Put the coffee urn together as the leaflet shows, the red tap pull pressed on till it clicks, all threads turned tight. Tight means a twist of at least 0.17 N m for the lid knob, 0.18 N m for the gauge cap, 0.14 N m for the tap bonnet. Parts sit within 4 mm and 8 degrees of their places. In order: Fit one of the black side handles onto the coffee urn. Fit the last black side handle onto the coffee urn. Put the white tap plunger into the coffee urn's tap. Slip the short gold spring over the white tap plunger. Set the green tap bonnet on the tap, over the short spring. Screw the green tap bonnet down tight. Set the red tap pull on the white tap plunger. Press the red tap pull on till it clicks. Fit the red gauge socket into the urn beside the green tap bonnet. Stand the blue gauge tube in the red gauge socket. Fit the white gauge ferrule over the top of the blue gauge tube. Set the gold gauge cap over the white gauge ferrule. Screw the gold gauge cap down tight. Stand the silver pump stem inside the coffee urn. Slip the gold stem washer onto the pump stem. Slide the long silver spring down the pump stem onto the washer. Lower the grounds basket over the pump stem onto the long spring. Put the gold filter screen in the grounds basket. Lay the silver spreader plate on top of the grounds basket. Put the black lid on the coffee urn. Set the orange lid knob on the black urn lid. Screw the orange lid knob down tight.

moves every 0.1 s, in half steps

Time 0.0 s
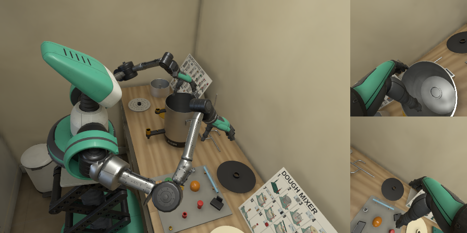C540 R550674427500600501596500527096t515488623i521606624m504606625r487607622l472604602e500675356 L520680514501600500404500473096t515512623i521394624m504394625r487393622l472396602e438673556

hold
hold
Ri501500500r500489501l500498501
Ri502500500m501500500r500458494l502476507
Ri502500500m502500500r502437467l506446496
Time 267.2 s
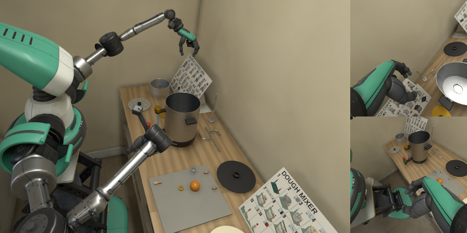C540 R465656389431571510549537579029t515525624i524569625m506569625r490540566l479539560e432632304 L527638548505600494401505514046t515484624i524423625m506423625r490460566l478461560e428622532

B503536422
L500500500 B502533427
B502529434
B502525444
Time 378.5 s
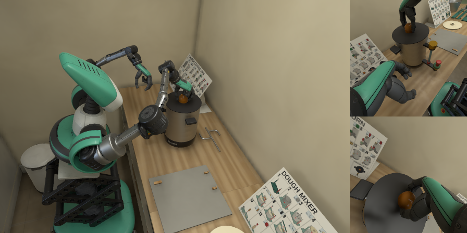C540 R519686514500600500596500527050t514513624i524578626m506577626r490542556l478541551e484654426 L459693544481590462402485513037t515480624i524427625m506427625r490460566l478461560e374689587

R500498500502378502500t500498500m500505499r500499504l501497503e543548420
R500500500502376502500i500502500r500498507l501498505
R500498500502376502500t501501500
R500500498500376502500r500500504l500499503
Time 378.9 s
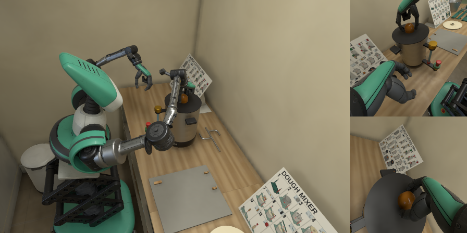C540 R518685514500600500544500590055t515512624i524581626m506582625r490540563l479539556e491664415 L459693544481590462402485513037t515480624i524427625m506427625r490460566l478461560e374689587

R500500500500380502500r500500502l500500502e514550528
R500500500502396504500r500500502l500500502
R498498500502416502500
R498500500502450502500l500500502
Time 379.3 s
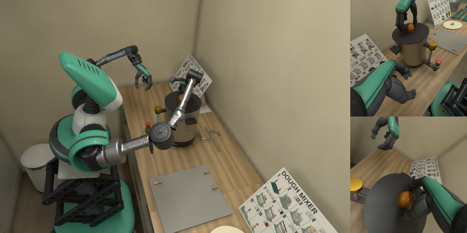C540 R519685514500600500484500599054t515512624i524581626m506582625r490540565l479539559e493672422 L459693544481590462402485513037t515480624i524427625m506427625r490460566l478461560e374688587

R498500500500480500500
hold
hold
R500498500500500500500
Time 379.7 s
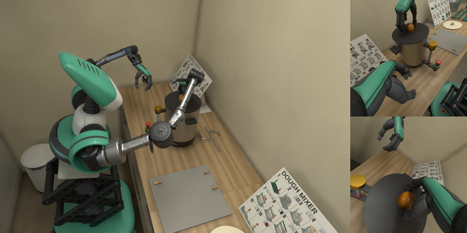C540 R518685514500600500475500597054t515512624i524581626m506582625r490540566l478539560e493673425 L459693544481590462402485513037t515480624i524427625m506427625r490460566l478461560e374688587

hold
hold
R500500500500504500500t500505500i500495500m500495500
R502500500500508500500
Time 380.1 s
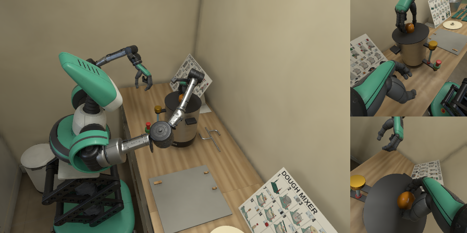C540 R518685514499600500476500597053t515513624i524580626m506581625r490540566l478539560e493673425 L459693544481590462402485513037t515480624i524427625m506427625r490460566l478461560e374688587

Rt499500500i500495500m500495500
R500498500500504500500t500499500i500495500m500496500
R498498500500504498500i500494500m500496500
R500498500500510498500i500499500m500495500
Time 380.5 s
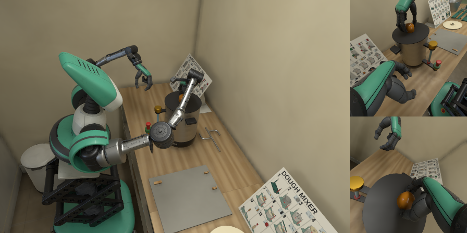C540 R519685514500600500480500598047t515512624i524574626m506574625r490540566l478539560e493673424 L459693544481590462402485513037t515480624i524427625m506427625r490460566l478461560e374688587

R500500498500532500500i500501500m500495500
R502502498500560500500t500504500i500497500m500499500e502484454
R500502498500590498500t501511499i499493499m500498499r500500499l501501498
R500502498500610498500t501518498i499490498m500495498r500500497
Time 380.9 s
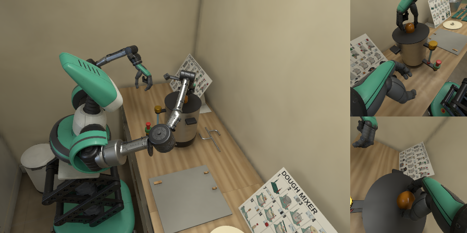C540 R519686514500600500526500597043t514515624i524573626m506573625r490540565l479539559e493670417 L459693544481590462402485513037t515480624i524427625m506427625r490460566l478461560e374689587

R498500500500618498500t502518497i499490498m500493498l501500497e478442482
R498500502500622498500t503519497i499488498m500492498r500500497l501500497
R498500502500622498500m500492498r500500497e464436542
R498500502500622498500r500500497l500500498
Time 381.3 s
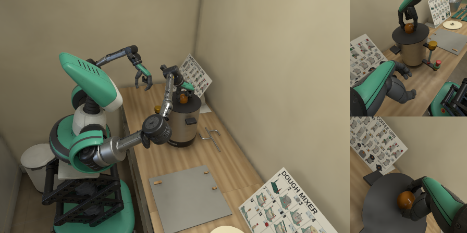C540 R519686514500600500583500555042t513515624i524572626m506572625r491540561l479539556e488658417 L459693544481590462402485513037t515480624i524427625m506427625r490460566l478461560e374689587

R498500500500622498500r500500497l500500498
R498500502500620498500e453476604
R496500502500606498500t505519497r500501497l500501498
R496498502498584500500
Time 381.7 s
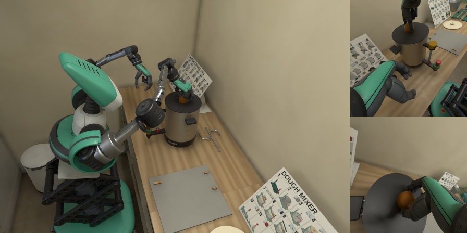C540 R519686513501600501596500472042t513516624i525572626m506572625r491540558l479540553e480652435 L459693544481590462402485513037t515480624i524427625m506427625r490460566l478461560e374689587

R496500502498548500500
R496500502498520500500r499501499l500501498
R496500502500504500500
hold
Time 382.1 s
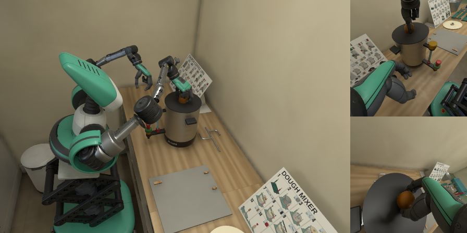C540 R519686513501600500591499458042t514516624i525572626m506572625r490541557l478541551e477653442 L459693544481590462402485513037t515480624i524427625m506427625r490460566l478461560e374689587

Rt505518497i498488497r500502499
R498500504500496502500t503509499i499494499m500496499r500501500
R498500504500494502500t499500500i501500500m500499500r500499500
R498500504500478502500t500499500i500501500m500501500
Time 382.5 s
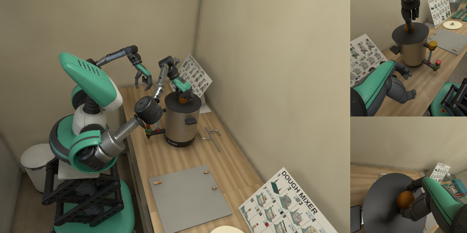C540 R519686513501600500592499460044t514515624i525574626m506573626r490541556l478541551e477653441 L459693544481590462402485513037t515480624i524427625m506427625r490460566l478461560e374689587

R498500504500452502500t500498500i500501500m500502500e516490454
R500498502498422502500i500502500m500502500
R500496500500396502500t500497500i500502500m500502500
R498496500500382502500t500495500i499509499m500507499r500499502l501498502e545522404
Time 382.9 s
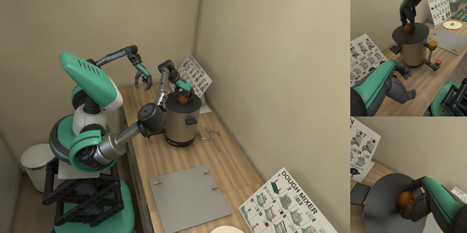C540 R519686514500600500599500517050t514512624i525576626m506576626r490541556l478541551e483653429 L459693544481590461402485513037t515480624i524427625m506427625r490460566l478461560e374689587

R500498500500378502500t501497500i499507499m500506499r500499506l500498505
R500500500500378502500t501501500i499504500m500504500r500499505l500499504
R500500500502378504500l500500503e536562456
R500500500502376504500i500499500r500500502
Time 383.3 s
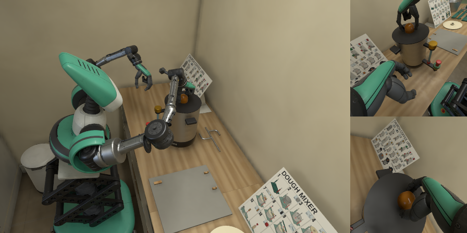C540 R519685514500600499553500585056t515512624i524582626m506582625r490540562l478539556e490662415 L459693544481590462402485513037t515480624i524427625m506427625r490460566l478461560e374689587

R500498500502376504500r500500502l500500502
R500500502502386502500r500500502
R498500502502404502500r500500502l500500502
R498500500500432502500r500500502e494512548
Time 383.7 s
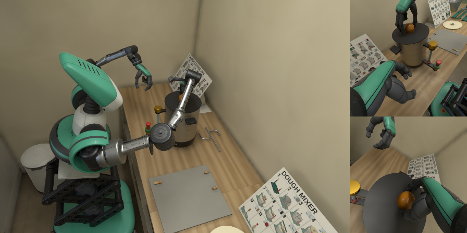C540 R519685514500600500490500599055t515512624i524582625m506582625r490540564l478539558e493672421 L459693544481590462402485513037t515480624i524427625m506427625r490460566l478461560e374689587

R498500500500466500500l501500502
R500500498500490500500
hold
hold
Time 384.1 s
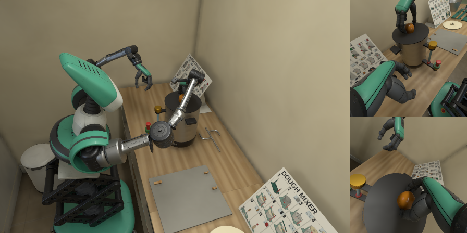C540 R519685514500600500475500597055t515512624i524582625m506582625r490540565l479539559e493672425 L459693544481590462402485513037t515480624i524427625m506427625r490460566l478461560e374689587

R498500500500504500500t500503500i500497500m500497500
R498500502500508500500t500505500i500495500m500495500
R500498500500508500500t500505500i500495500m500495500
R500498500t500499500i500495500m500495500
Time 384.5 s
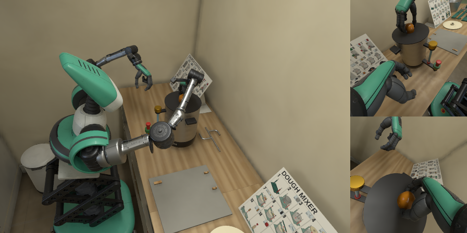C540 R519685514499600500478500598048t515514624i524577625m506577625r490540565l479539559e493672424 L459693544481590462402485513037t515480624i524427625m506427625r490460566l478461560e374689587

R500498500500504498500t500499500i500495500m500495500
R500500500500510498500t500501500i500499500m500499500
R500500498500532500500t501509499i500498499m500498499r500501500
R500502498500560500500t501516498i499496499m500496498r500501498l500500497
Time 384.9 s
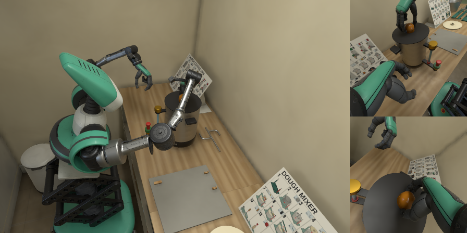C540 R519686514500600500488500599046t515514624i524575625m506575625r490540566l479539559e493672421 L459693545481590462402485513037t515480624i524427625m506427625r490460566l478461560e374689587

R500502498500590498500t502519497i499493499m500493498r500500497e496466448
R500502500500608498500i499492499m500493498r500500497
R498500500500618498500t502517497i499490498m500491498r500500497l501501498
R500500502500622500500r500500497l501501498e470436516
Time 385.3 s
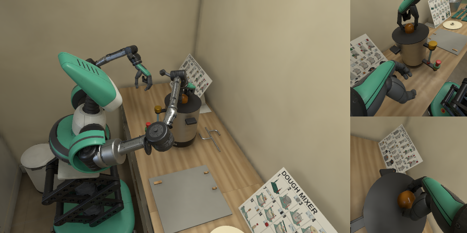C540 R519686514500600500562500579042t514517624i524574625m506574625r490540561l479540556e491664414 L459693544481590462402485513037t515480624i524427625m506427625r490460566l478461560e374688587

R500500502500624500500t503517497r500500497l501501498
R500500502500622498500i499491499r500500497l500500498e458442570
R498500500500622498500
R498500500498620498500t504518497i499492499r500501498l500500498
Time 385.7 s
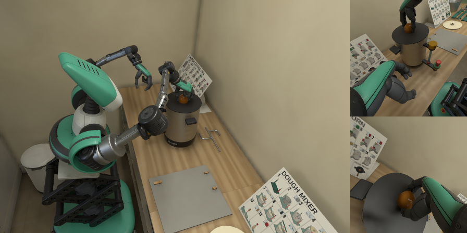C540 R519686514500600501600500507042t514517624i524574625m506573625r490540558l479540553e484653425 L459693544481590462402485513037t515480624i524427625m506427625r490460566l478461560e374688587

R498500502498606500500e455492604
R498500502498584500500
R496498502500550500500r499501499l500501499
hold
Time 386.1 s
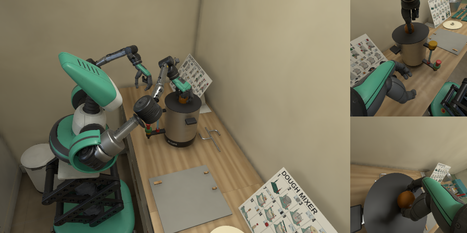C540 R519687514501600501591500459042t513517624i524574625m506573625r490542557l479541552e477653441 L459693544481590462402485513037t515480624i524427625m506427625r490460566l478461560e374688587

hold
R498500502t505518497i499491498r500501499
R498500502
R498500502498498502500t502509499i499496499m500496499
R498500502498494502500t499500500i500500501m500499500r500499500
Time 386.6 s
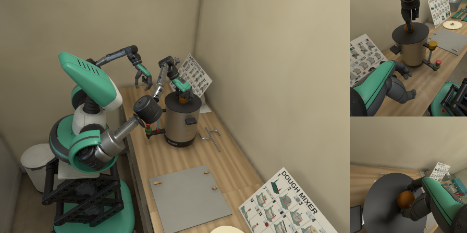C540 R519687514500600500591500459043t514517624i524574625m506574625r490542556l478541551e477653442 L459693544481590462402485513037t515480624i524427625m506427625r490460566l478461560e374688587

R500500502500478502500t500499500i500501500m500501500
R500498502500452500500t500498500i500501500m500501500
R500498502500422502500t500498500i500502500m500502500e531496424
R500498500500398502500t500498500i500503500m500502500
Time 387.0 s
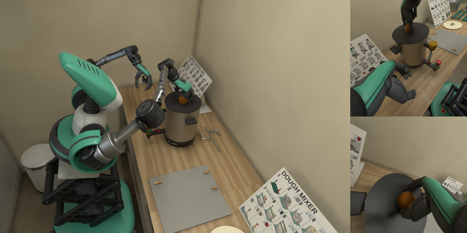C540 R519686514500600500599500488047t514514624i524576626m506576626r490541556l478541551e480652433 L459693544481590462402485513037t515480624i524427625m506427625r490460566l478461560e374688587

R500498500500384502500t500496500i500505500m500506500r500499502l500500502e543522398
R500498500500378502500t501498500m500505500r500499506l500499503
R498498500500376502500t501500500
R498500500502376504500l501498505e536560456
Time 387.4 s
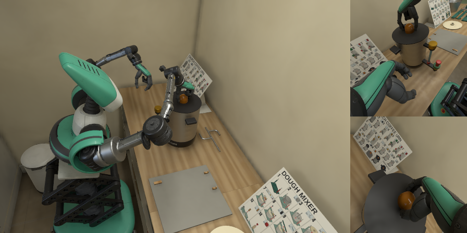C540 R518686514500600499570500572055t514512624i524581626m506581626r490540562l478540554e488659417 L459693544481590462402485513037t515480624i524427625m506427625r490460566l478461560e374689587

R500500500502376504500r500500502
R502498500502378504500r500500502l500500503
R500500500502386502500r500500502l500500502
R498500500502402502500r500500502
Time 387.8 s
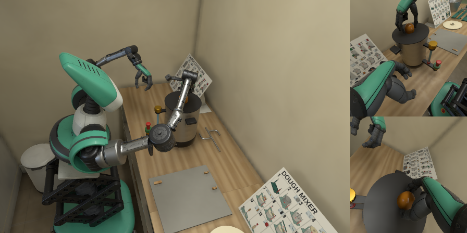C540 R519686514500600500497500600054t514512624i524581626m506582626r490540564l478539559e493670418 L459693544481590462402485513037t515480624i524427625m506427625r490460566l478461560e374689587

R498500500502432502500r500500502
R498500500500466500500
hold
hold
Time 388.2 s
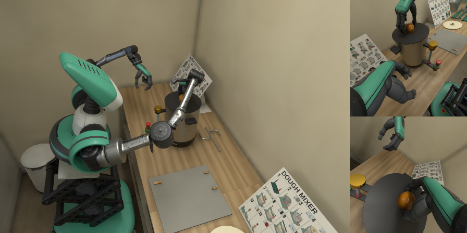C540 R519686514500600500475500597054t514512624i524581626m506582626r490540566l479539559e493673425 L459693544481590462402485513037t515480624i524427625m506427625r490460566l478461560e374689587

hold
R500498500500504500500t501503500i500497500m500497500e498492492
R500498500500508500500t501505500i500495500m500495500
R500498498500508500500t500505500i500495500m500495500
Rt500499500i500494500m500495500
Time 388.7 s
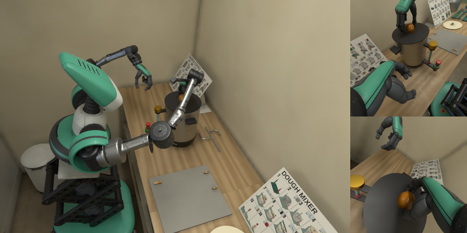C540 R519686514500600500478500597049t515514624i524577626m506578626r490540566l479539559e493672423 L459693544481590462402485513037t515480624i524427625m506427625r490460566l478461560e374688587

R500498500500504500500t500499500i500494500m500495500
R500498502500510500500t501501500i500499500m500499500
R500500500500532500500t501510499i499498499m500499499r500500499
R500502498500560500500t502517498i499496499m500496498r500500497l500500497
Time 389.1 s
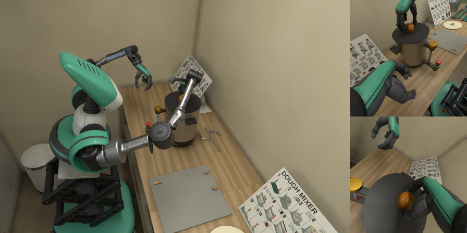C540 R519686514500600500488500599046t514514624i524575626m506575625r490540566l479539559e493671421 L459693544481590462402485513037t515480624i524427625m506427625r490460566l478461560e374689587

R500502498500590498500t502520497i499492498m500493497l501500497
R500502500500610498500t503517497m500493498r500500497e486450460
R498502502500620498500t503518497i499490498m500492498r500500497l501501498
R498500502500622498500l500500498
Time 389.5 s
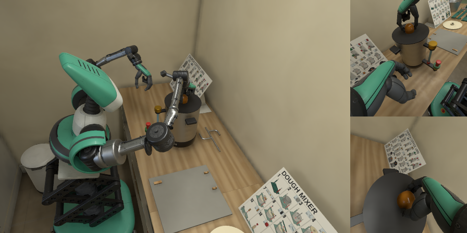C540 R519686514500600500554500584042t514517624i524574625m506574625r490540562l479539556e491663414 L459693544481590462402485513037t515480624i524427625m506427625r490460566l478461560e374689587

R500500502500622498500r500500497l500500498e464438544
R500500502500622498500l500500498
R498500502500622498500t504518497r500501497l500501498e453456590
R498500502500620498500
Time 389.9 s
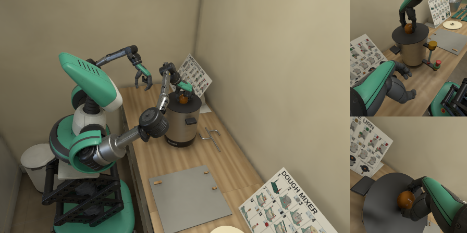C540 R519687514500600501599500517042t513517624i524574625m506573625r490540559l479540553e483653425 L459693544481590462402485513037t515480624i524427625m506427625r490460566l478461560e374689587

R498498502498604498500
R498498504498584500500t505518497r500501498l500501499e469516592
R498500502498550500500
hold
